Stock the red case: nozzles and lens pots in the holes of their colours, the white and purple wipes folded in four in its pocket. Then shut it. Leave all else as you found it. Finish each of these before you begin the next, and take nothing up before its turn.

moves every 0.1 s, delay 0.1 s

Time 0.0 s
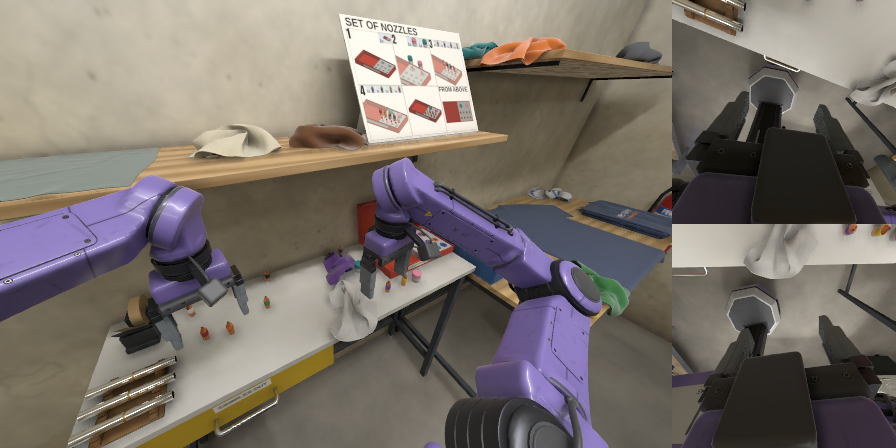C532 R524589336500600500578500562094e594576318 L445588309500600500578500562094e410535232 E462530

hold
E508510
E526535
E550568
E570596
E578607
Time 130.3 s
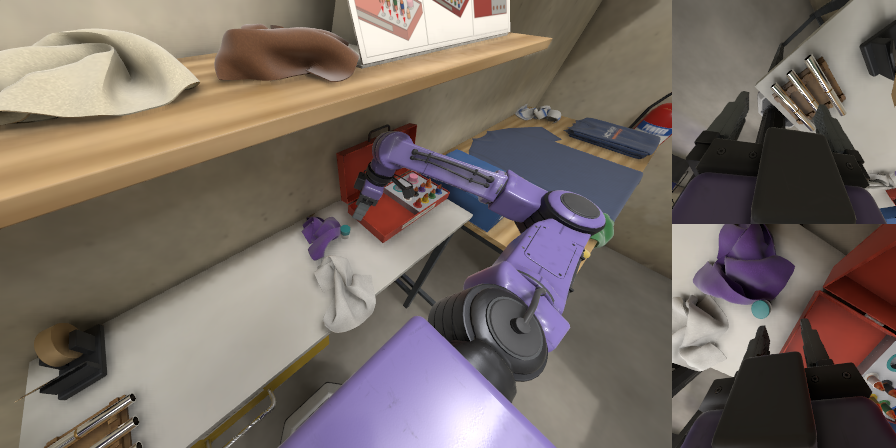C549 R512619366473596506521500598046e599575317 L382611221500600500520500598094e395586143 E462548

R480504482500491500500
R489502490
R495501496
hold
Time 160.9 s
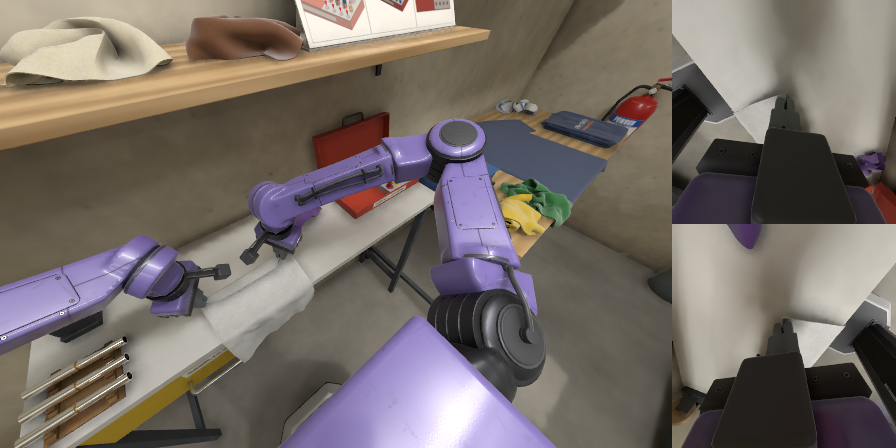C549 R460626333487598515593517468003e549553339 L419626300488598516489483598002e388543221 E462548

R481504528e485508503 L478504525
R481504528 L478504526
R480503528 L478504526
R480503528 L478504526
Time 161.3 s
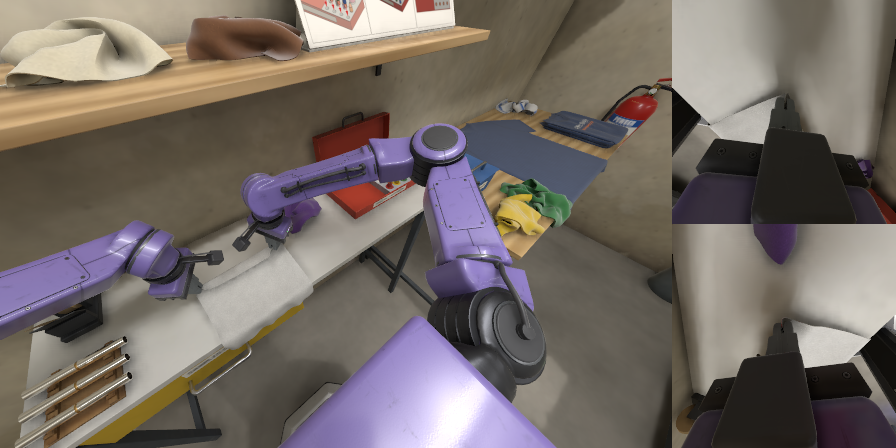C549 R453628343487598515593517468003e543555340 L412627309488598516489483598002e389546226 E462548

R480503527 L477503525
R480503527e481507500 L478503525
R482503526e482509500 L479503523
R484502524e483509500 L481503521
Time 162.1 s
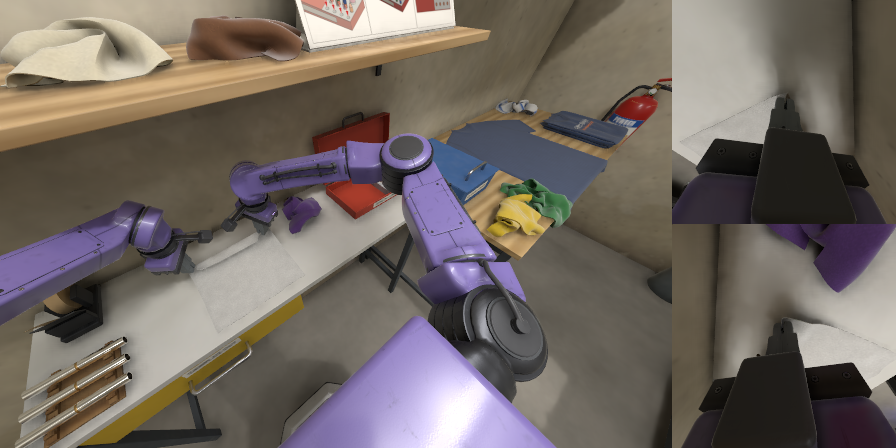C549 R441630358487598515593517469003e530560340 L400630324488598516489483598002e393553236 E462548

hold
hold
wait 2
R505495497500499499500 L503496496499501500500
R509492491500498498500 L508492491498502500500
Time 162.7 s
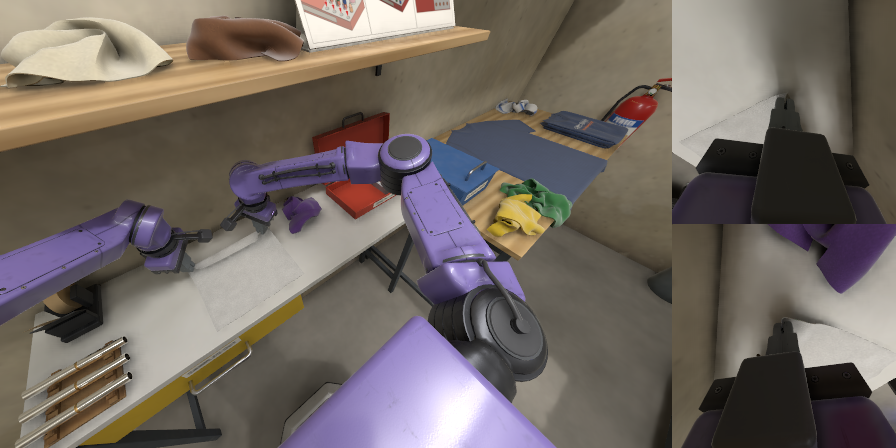C549 R441630358487598516593517469003e530560340 L399630324487598516489483598002e393553236 E462548

R514487484499497497500 L514487485497503500500
R518485480498496497500 L518484481497504499500
R520485476498495496500e517492500 L522486478496505499500
R521488475497495496500 L523488476495505498500
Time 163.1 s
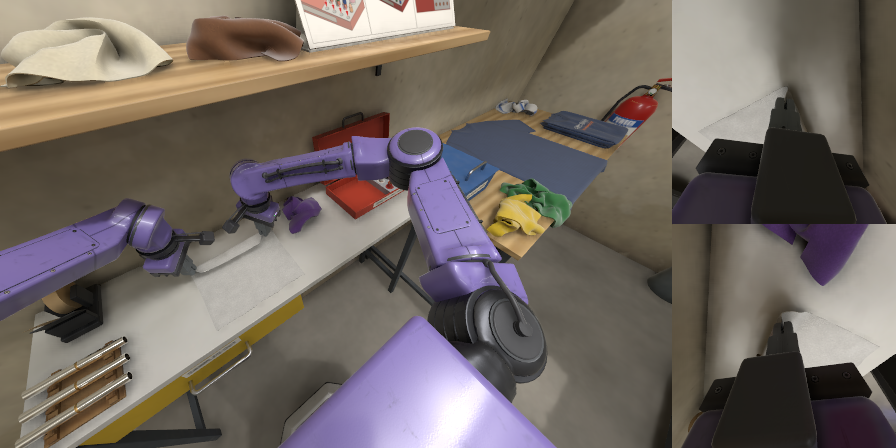C549 R446626353489598514595515472003e533557340 L404626320489598514493485599002e392550234 E462548

R522492473497495495500 L524493475495505498500
R523495473496495496500 L524496474495505497500
R524499472496495496500 L524499473495505497500
R524500473496495496500e516499500 L523501473495505497500
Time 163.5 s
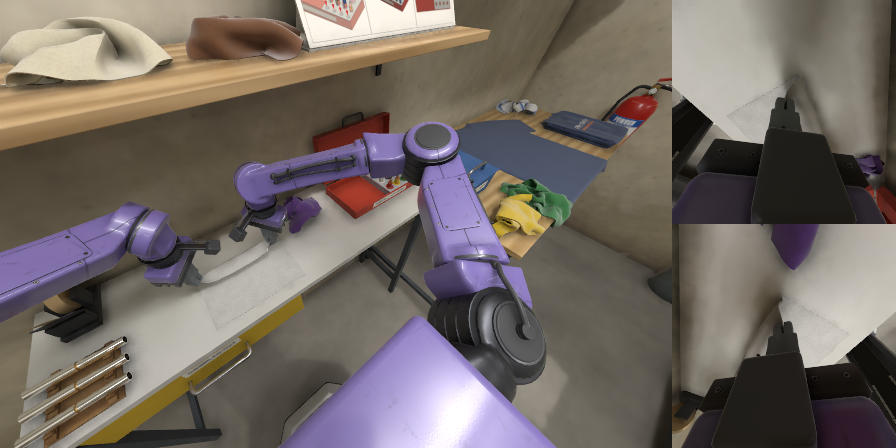C549 R453624343493599510597509478003e539555340 L413624311492599509499491600002e392546230 E462548

R523504473495494495500e514503501 L523505473495506497500
R522508475495494495500 L522508474495506496500
R520511477495495496500 L520511477495505496500
R518512480496495497500 L517512480496504497500
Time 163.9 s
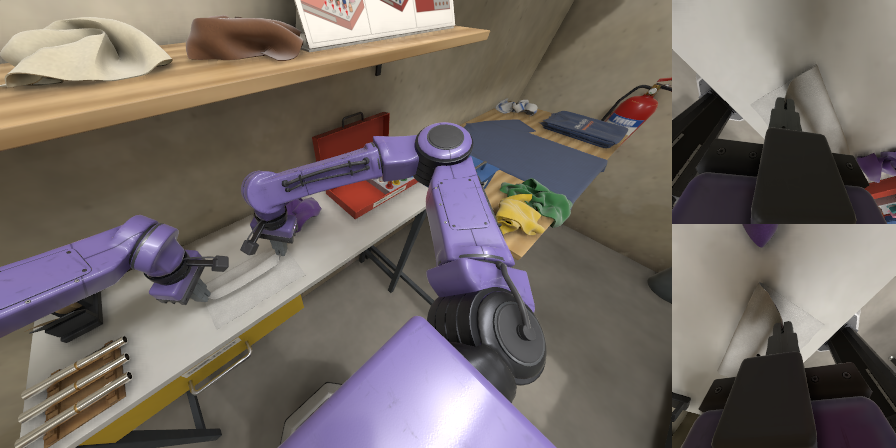C549 R462626334497600504599503485003e545555340 L421626301496600504506496600002e390545227 E462548

R514509484497496497500 L514510484496504498500
R510507488498497498500 L510507488
L505504493498502499500
R502502497 L502502497
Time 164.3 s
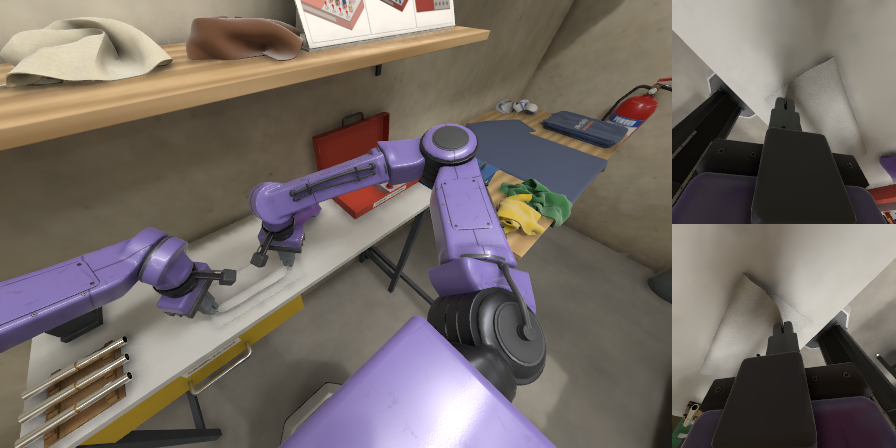C549 R466629328500600501599500489003e547556340 L426629296499600500510500599002e389546226 E462548

hold
hold
hold
R502502499 L501503499
R503505498 L501505498
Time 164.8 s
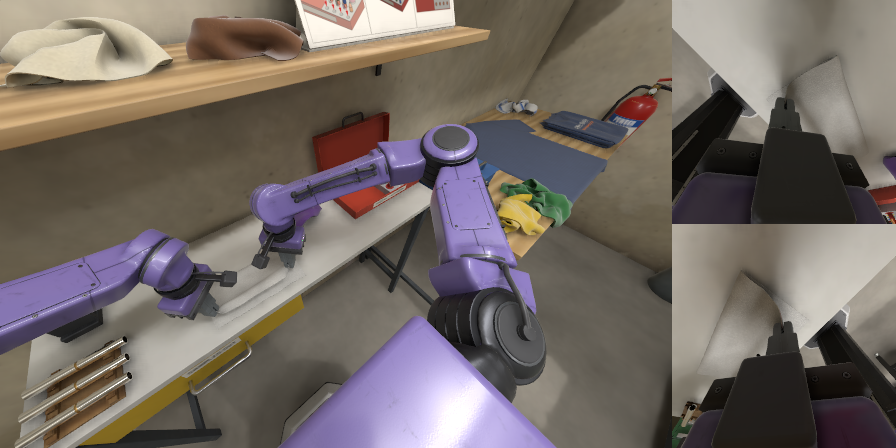C549 R467630328500600501599500489003e548556340 L426629296499600500511500599002e389546226 E462548

R504508496 L502509496
R505510495 L503510496
R506511495499500499500e503508502 L503511496
R506511495 L503511496
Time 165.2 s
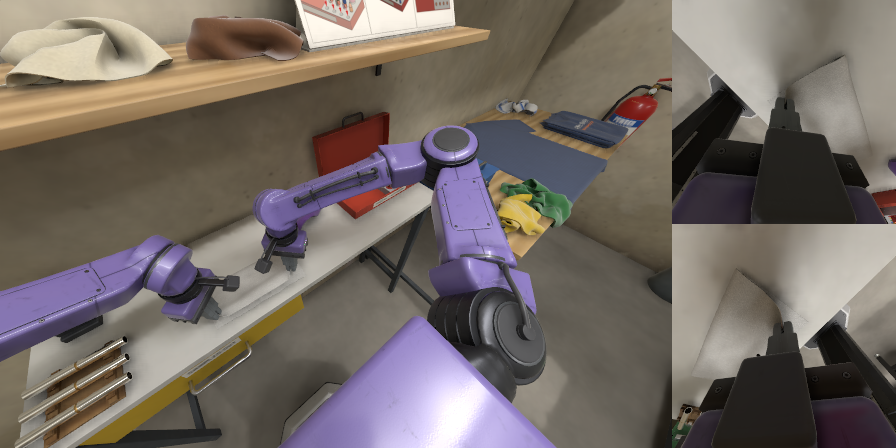C549 R468632327500600501599500489003e548556340 L427633295499600500511500599002e389547226 E462548

R504509496 L502509497
R503506497500499500500 L502506497500500499500
L500503498
L500501499
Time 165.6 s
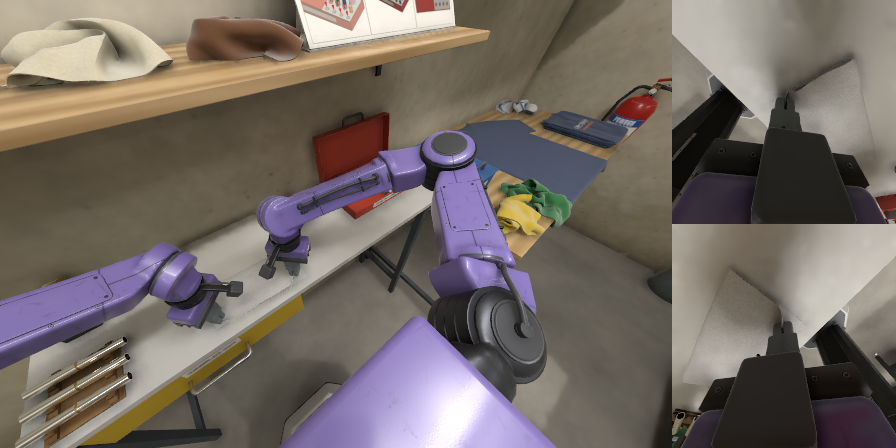C549 R470636325500600500599500489003e549559341 L428636294500600500511500599002e388549227 E462548

hold
hold
R503500500500500500514 L499501497500500501515
R505500500500500500522 L499501495500500500522
R508500499 L499500492
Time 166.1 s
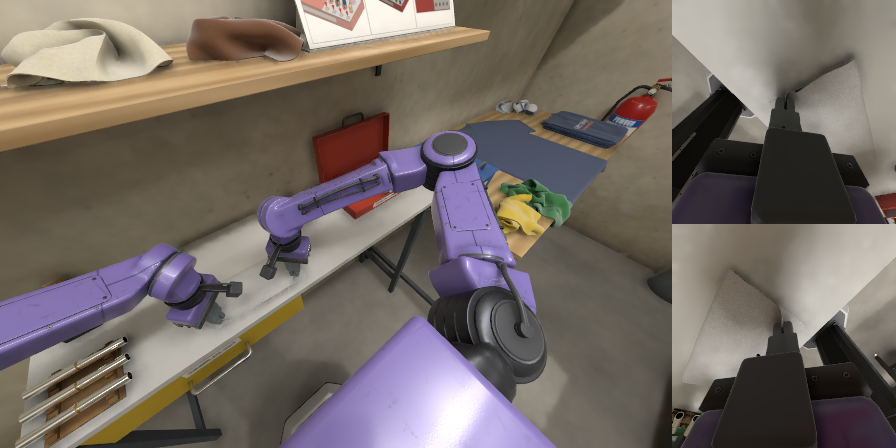C549 R470636325500600500599500490003e549559341 L428636293500600500511500599002e388549226 E462548

R508500499 L499499492
R506498499 L499497493
R503495500 L499495496
R502490501 L499490498
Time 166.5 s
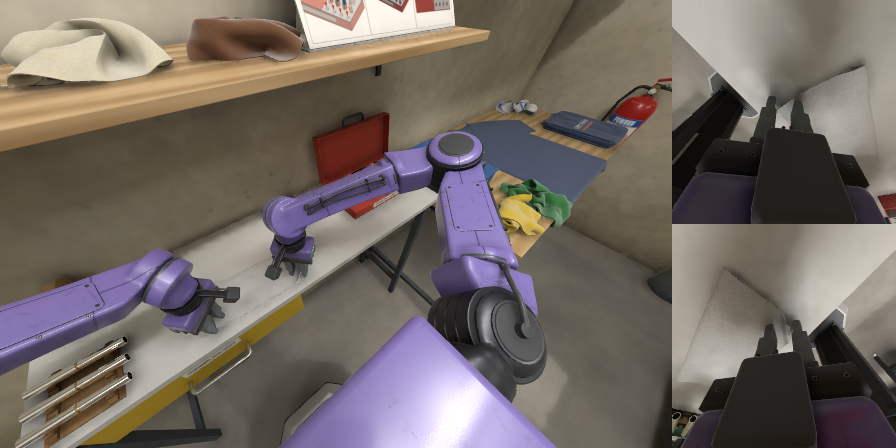C549 R473636325500600500599500490025e552559340 L427636291500600500511500599024e387549224 E462548

R503485502 L497485498
R505481504 L495482496
R507480504 L494480495
R508480506e514498497 L493480493
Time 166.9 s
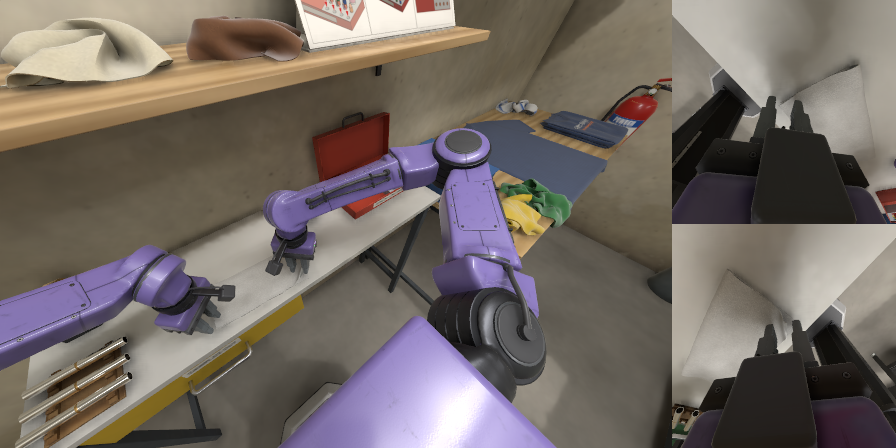C549 R474631326500600500599500490025e554557339 L426631290500600500511500599024e387547222 E462548

R509481507e513497496 L491480493
R510481508e514498496 L490481492
R510481508 L490482492
R507487506 L493487494
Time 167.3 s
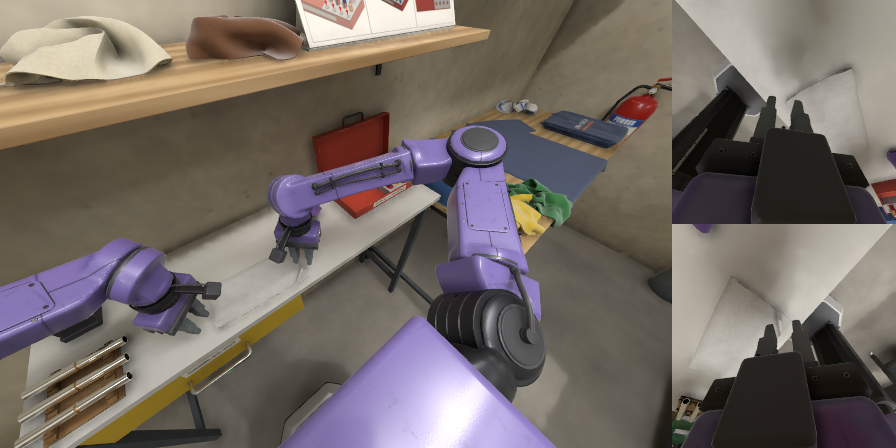C549 R477624328500600500599500490025e559555338 L424624287500600501511499599024e386543216 E462548

R504494503 L496494497
hold
hold
hold
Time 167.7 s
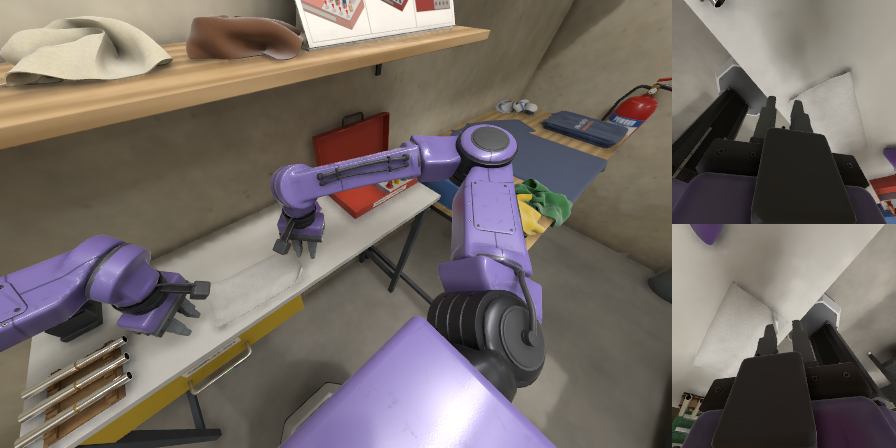C549 R479620330500600500599500490025e561555338 L422620286500600500511500599024e385542213 E462548

R497501499500501500497 L500500503500504500505
R493503497500502500491 L501501508501509500506
R488506496500503500500 L501503514501515500500
R485508496500504500495 L501504517501518500503
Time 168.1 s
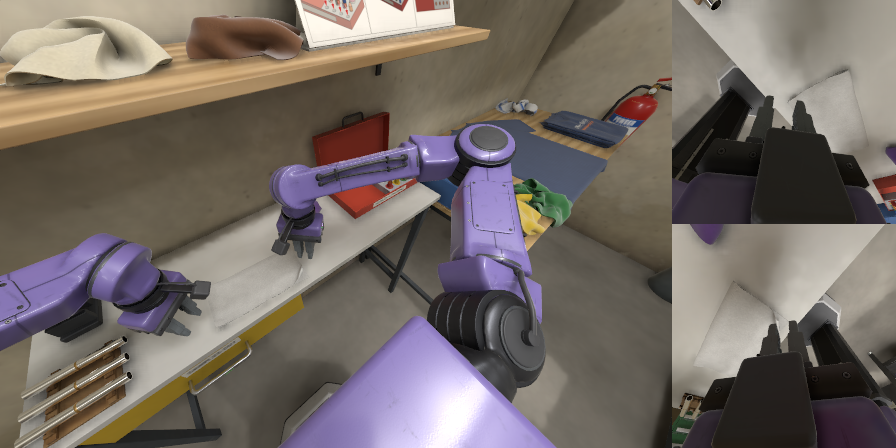C549 R478621330500600500599500489016e560554338 L422621287500600500515500599030e386542215 E462548

R484508495500505500500 L501504519502520499500
R483508495500505500497 L502504520502521499504
R483508494500505500500 L502504520502521499500
R483508494500504501495e482502503 L502504520502521500503
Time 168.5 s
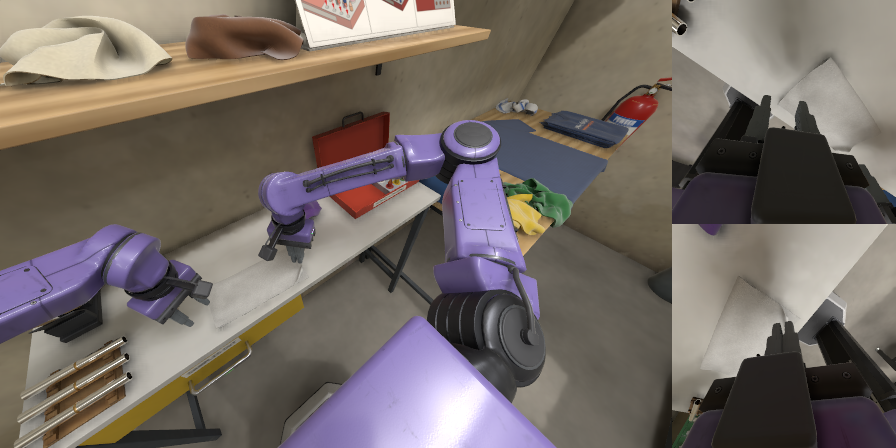C549 R472623328501600500599499483005e554553339 L422622293501600502538498593037e387544219 E462548

R485509495500504501500e485504503 L502504518502521499500
R487511496500504501500 L502505516502521499500
R492515497 L502507510502519499500
R496518498 L501508506502517499500
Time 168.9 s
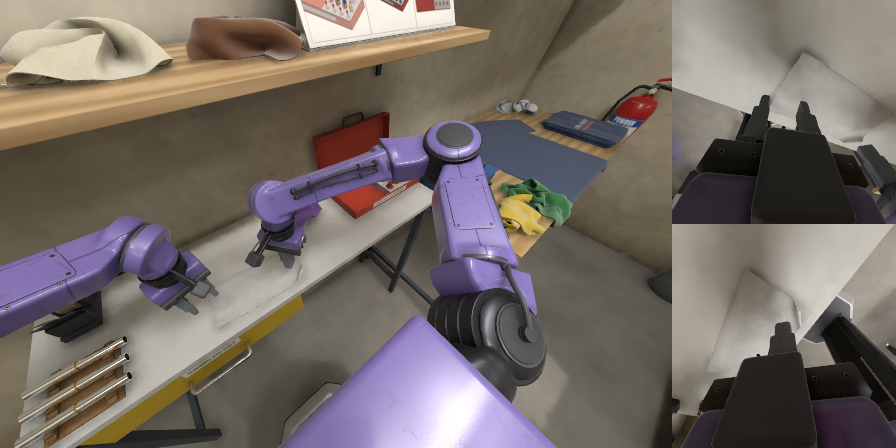C549 R467627326500600500598500478000e547554339 L423624300503600503561496579040e388546224 E462548

R500520498 L500509502502516498500
R504519498 L500509501502515498500
R509513497 L500509500502512498500
R515508496e514507501 L501508500502508499500
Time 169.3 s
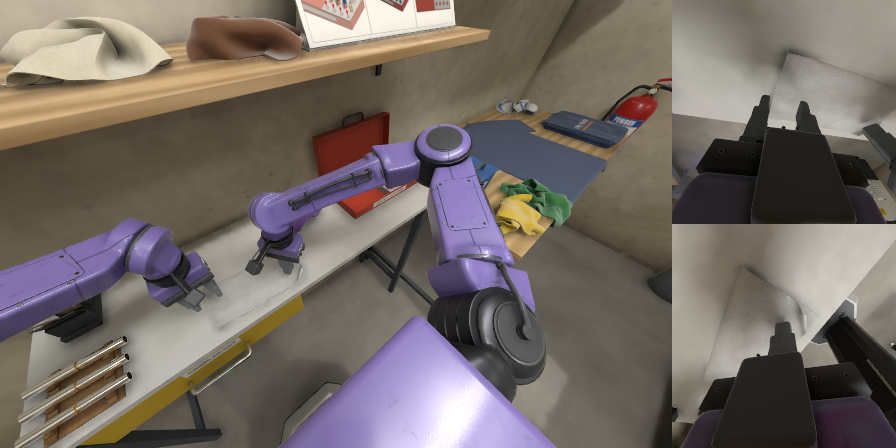C549 R466634325500600500597500477000e545556340 L423627302506600505576493565040e388548225 E462548

R518503495 L501507500501505499500
R517502494 L501505500501504499500
R513501495 L500505500500503499500
R509501497
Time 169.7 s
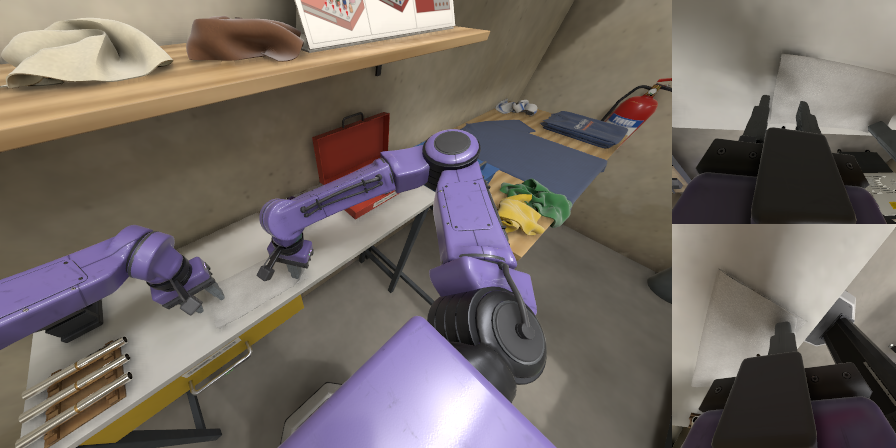C549 R471636324500600500597500477000e551558340 L423630302508600506581491558040e387550225 E462548

R505500499 L500502499500501500500
hold
hold
L500500500
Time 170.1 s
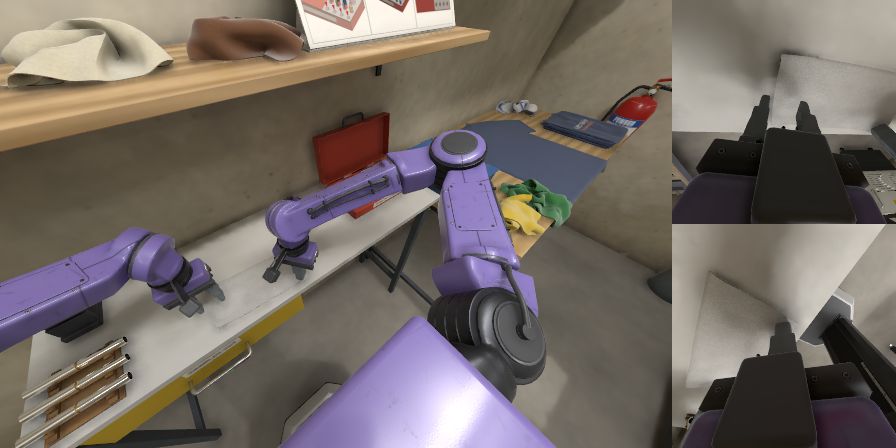C549 R474636323500600500597500477000e553558340 L423631302508600506582490556040e387550225 E462548

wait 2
R500502500
R500503500
R500504500
R500504500
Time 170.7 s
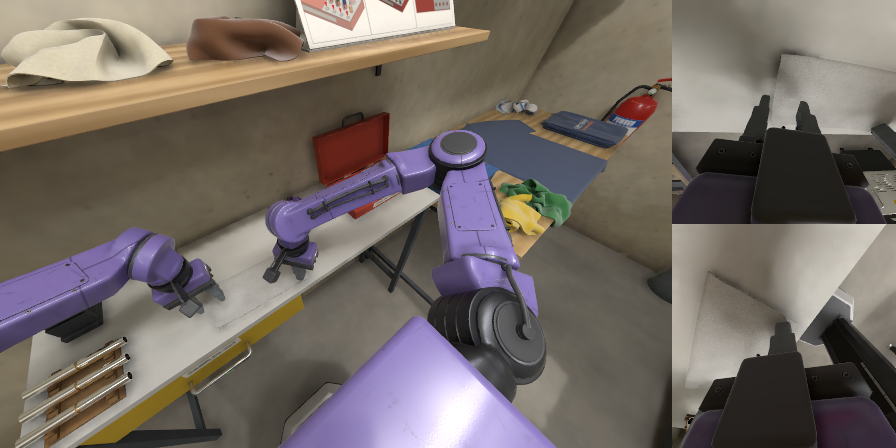C549 R474637323500600500597500477000e553558340 L423631302508600506582490556040e387550225 E462548

R500504499
R500504499
R500500500
hold
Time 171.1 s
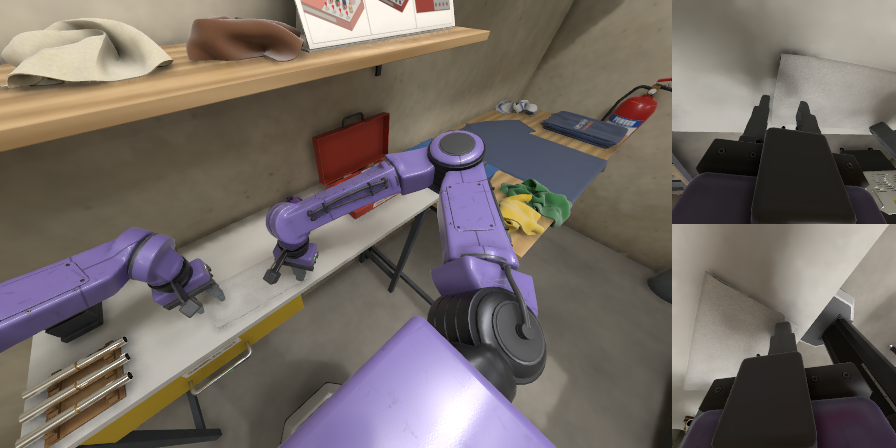C549 R474638323500600500597500477000e552559340 L423631302508600506582490556040e387550225 E462548

hold
hold
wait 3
L500502500
L501504501
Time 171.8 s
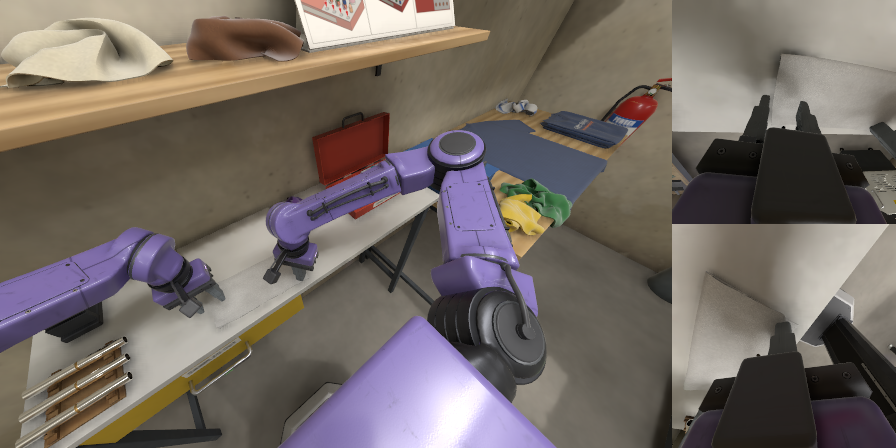C549 R474638323500600500597500477000e552559340 L423631302508600506582490556040e387550225 E462548

L501506501500499500500
L501507501
L501507501
L501507501499499501500
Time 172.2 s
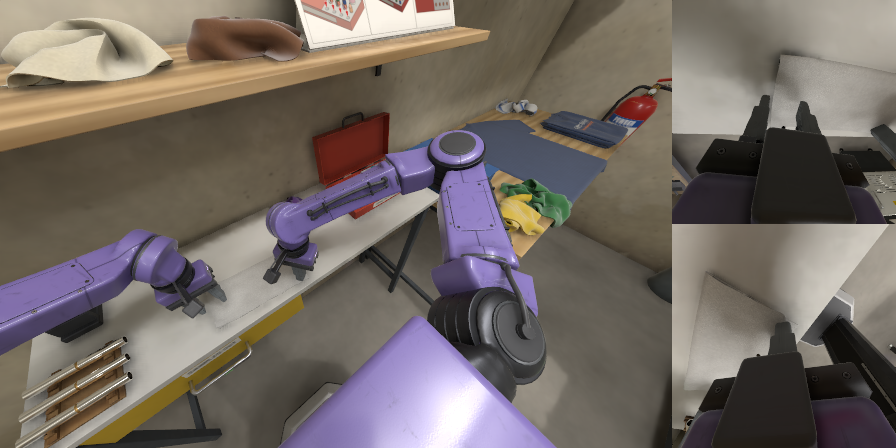C549 R474638323500600500597500477000e552559340 L424633302508600506582490557040e387551226 E462548

L501507501
L501507501
L501506501
L500505500
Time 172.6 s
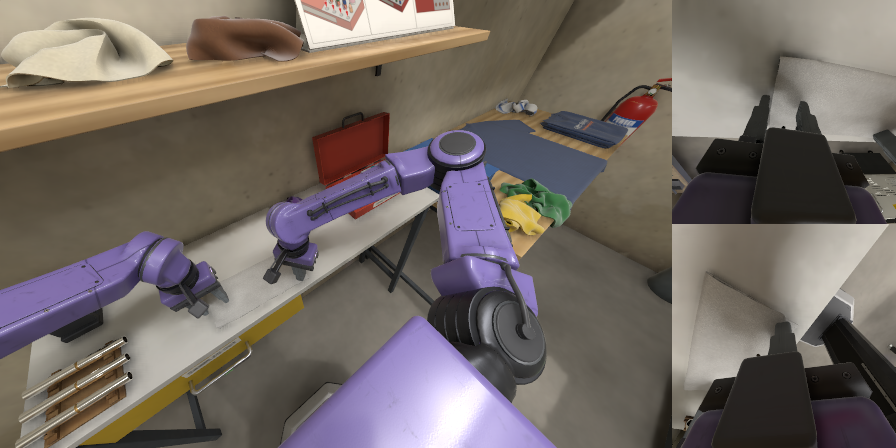C549 R474638323500600500597500477000e552558340 L424635302507600505581491558040e387552227 E462548

L500505500
L500505500
L500505500
L500505500
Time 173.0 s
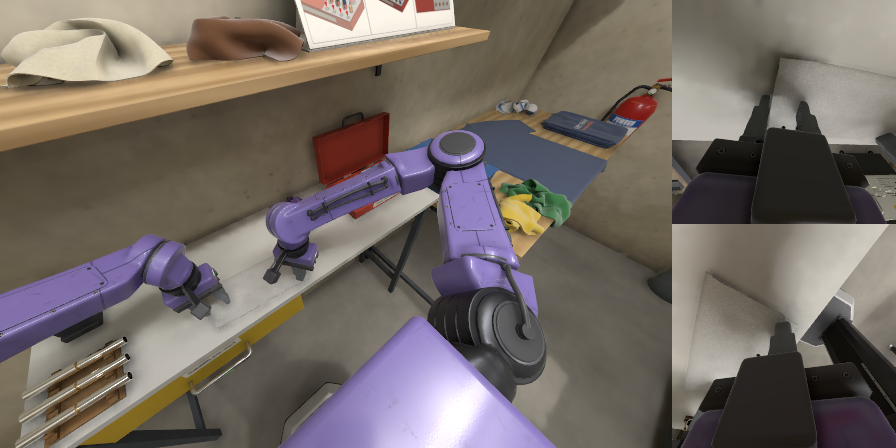C549 R474638323500600500597500477000e552558340 L424637302507600505581491558040e387553228 E462548

L500505500
R500500500 L500500500
hold
hold
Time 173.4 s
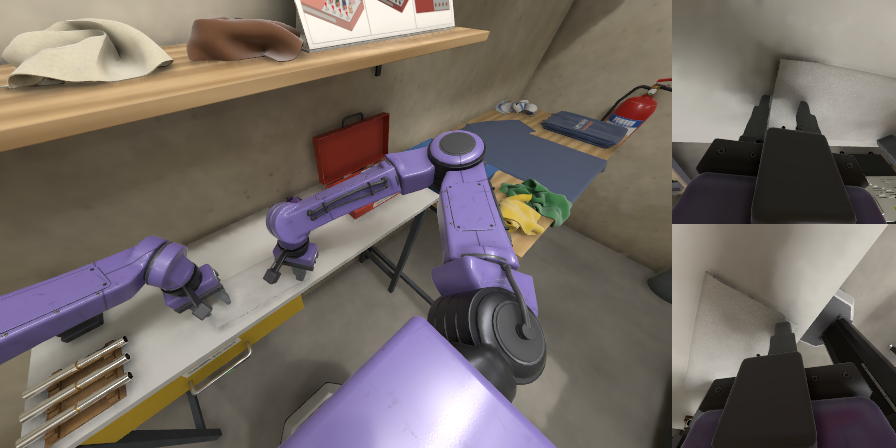C549 R474638323500600500597500477000e552559340 L424638303507600505581492558040e387554229 E462548

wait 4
L500501500
L500502500
L500503500
L500503500500500500460
hold
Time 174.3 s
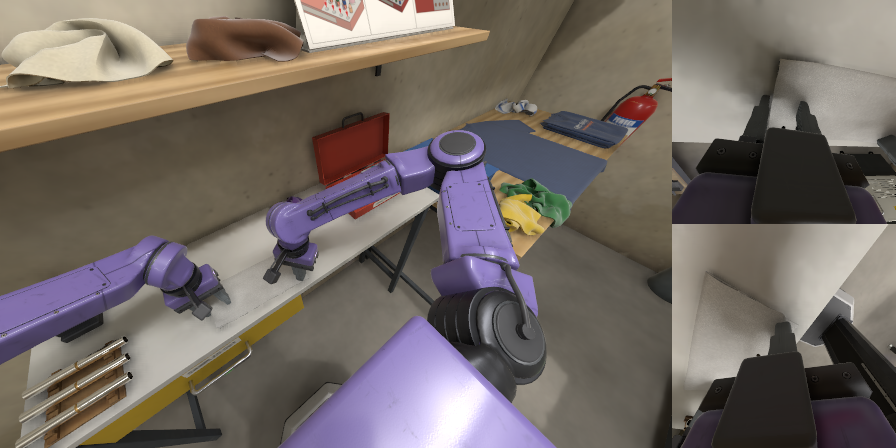C549 R474638323500600500597500477000e552559340 L424638302507600505581492558040e387554228 E462548

L501503501
hold
L501503500
hold
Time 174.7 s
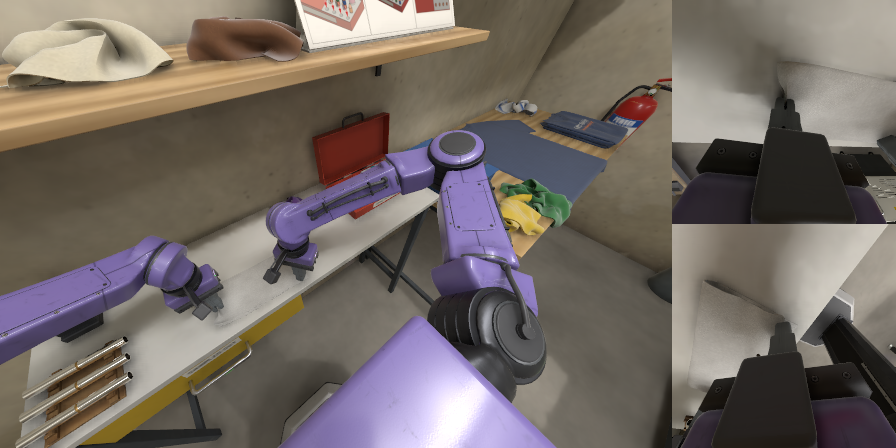C549 R474638323500600500597500477000e552559340 L424638303507600505581491558003e387554228 E462548

hold
L500502500
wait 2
L501498500
L502493501
L503486502500499500500
L504480503
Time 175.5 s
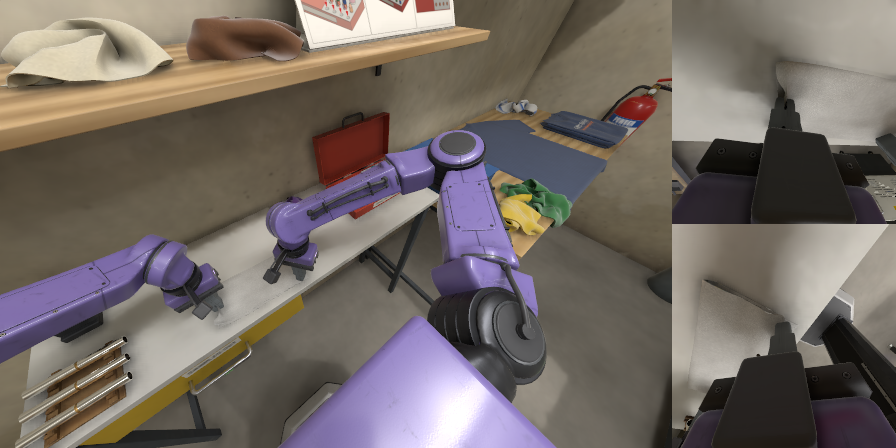C549 R474638323500600500597500477000e553558340 L425637303507600505581491558003e387553228 E462548

L505477504
L507478505
L508480505
L508483505
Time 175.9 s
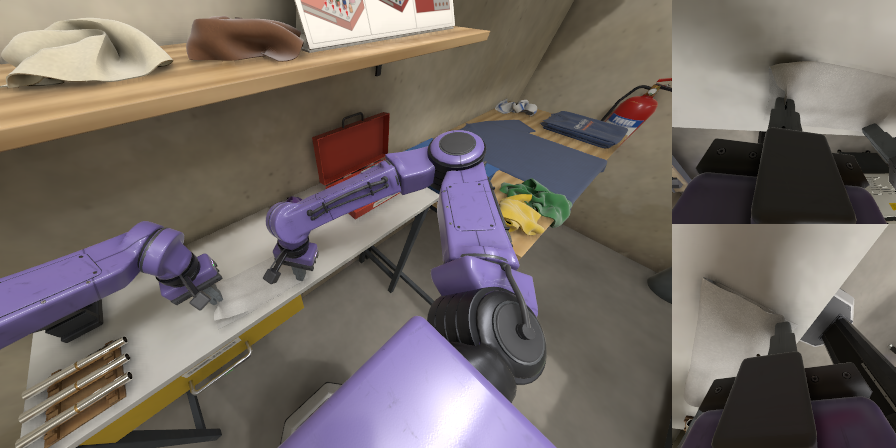C549 R474638323500600500597500477000e553558340 L426629304507600505581491559003e389550228 E462548

L507487504
L505491503
L502495502
hold
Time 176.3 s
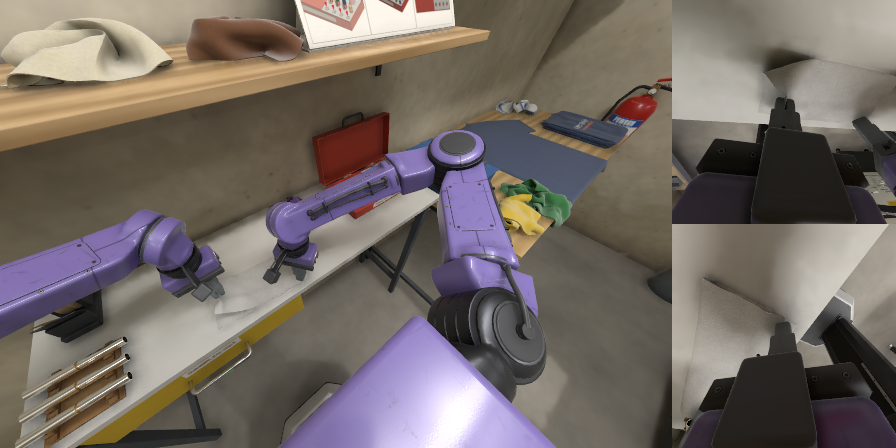C549 R474638323500600500597500477000e552558340 L429624305507600505581492559003e390548229 E462548

L500499500
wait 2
R500496500 L498503499
R500491500 L496507497
R500484500 L493513495
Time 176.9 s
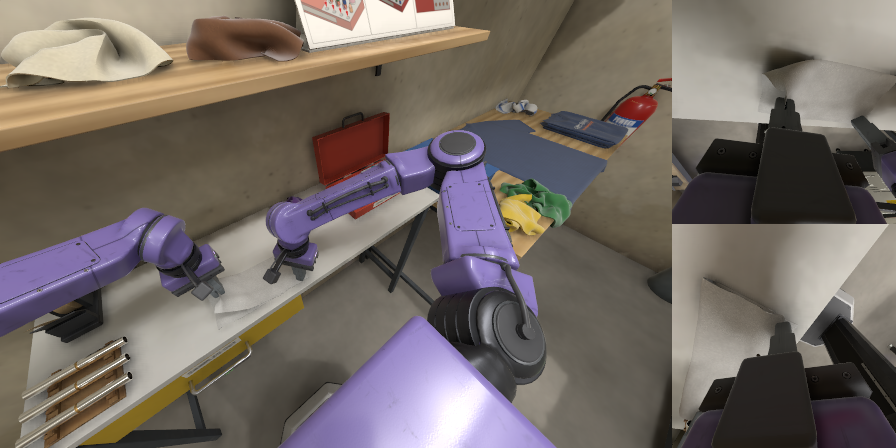C549 R474637323500600500597500477000e553558340 L429624305507600505581491559003e390547229 E462548

R500480500500499500500 L492516494500501499500
R502478503500496500500 L492516494
R504478506500492500500 L493515495
R506479508500488500500e511498497 L495513496
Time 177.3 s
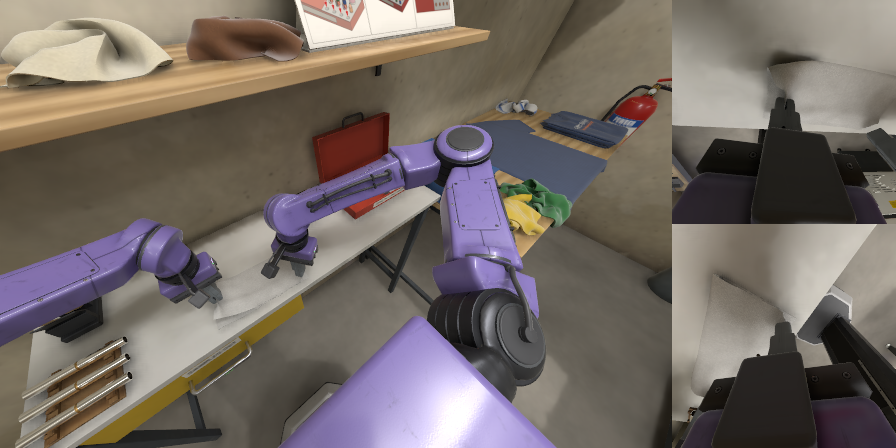C549 R474631323500600500598500478000e554555339 L426629304508600505581491558003e388550228 E462548

R508481510500486500500e514502498 L497511497
R509484511500484499500 L500509495501498500500
R508486513501483499500 L503507493501495499500
R507489514501482500500 L506505490502492498500
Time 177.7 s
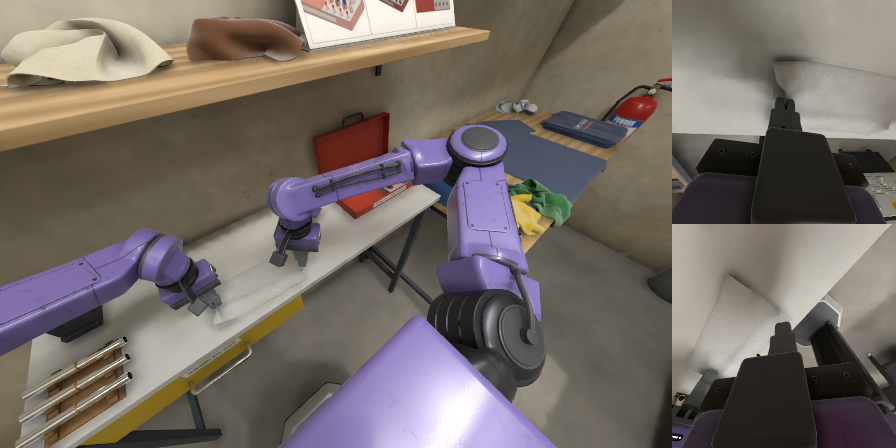C549 R477624326500600500600500494000e559555338 L425633302508600505581491558003e387552227 E462548

R507491514500482500500 L509502488502491497500
R507492515500482500500 L510501487503490497500
R507493515500482499500 L512500486503490497500
R507494515500482500500 L512500486503490497500
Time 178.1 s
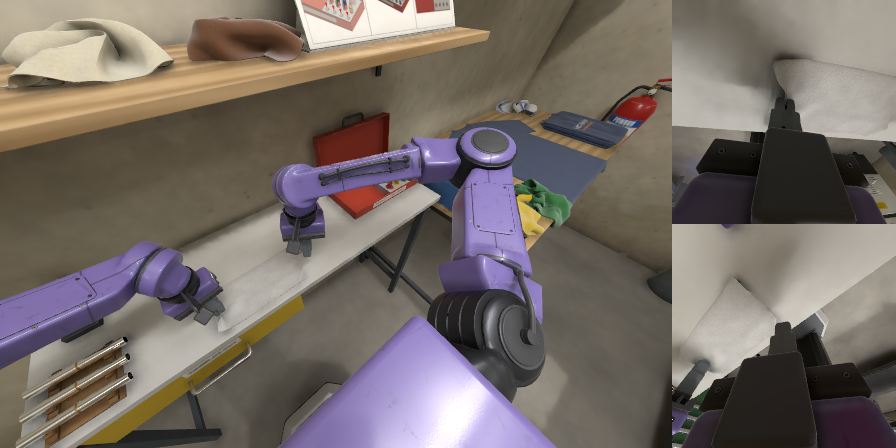C549 R479621332500600500599500517000e563556338 L428635298510599509574487566003e385553224 E462548

R506495514500482500500 L512500487503490497500
R506496514500483500500e507509500 L513500487503490496500
R506497514500483500500 L514500488503489497500
R506498515500482499500 L515500487503489497500
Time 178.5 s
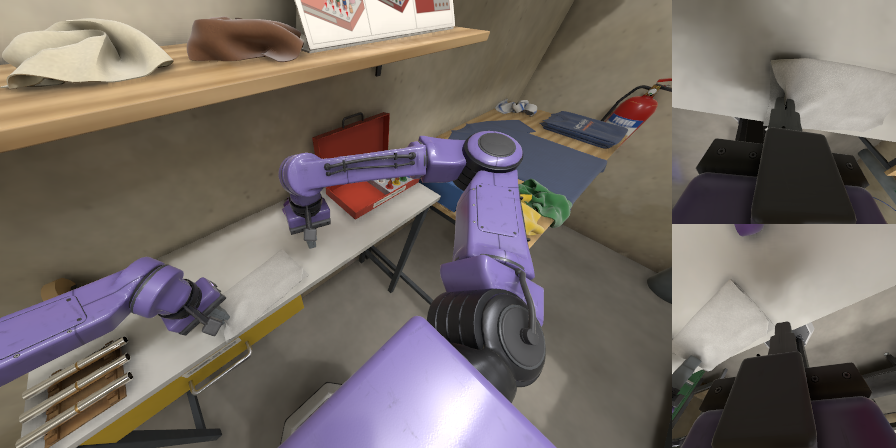C549 R481618337499600500592501538000e565558337 L432635294512598514565482574003e383553219 E462548

R505499515501482500500 L515500488503489497500
R504499515501482500500 L516500488503489497500
R504499514500482500500 L516500489503489498500
R504499513500483500500 L516500489503489498500
